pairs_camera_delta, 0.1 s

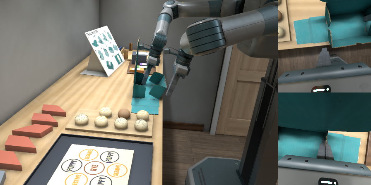R 28 -60 1413, -32 87 37, 6 -37 93, 2. L 145 7 1175, -31 85 43, 6 -44 90, 0. Base. Camera 489, 5 -93 -37

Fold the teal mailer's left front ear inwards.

R: position x=+0 y=+12 z=+7 rotation rx=+0.2 ry=+0.1 rz=-1.1 grip=-2 | L: position x=+9 y=-24 z=+27 rotation rx=-3.2 ry=-4.6 rz=+8.3 grip=+1 | base forward=+0 left=+0 turn_left=+0.0
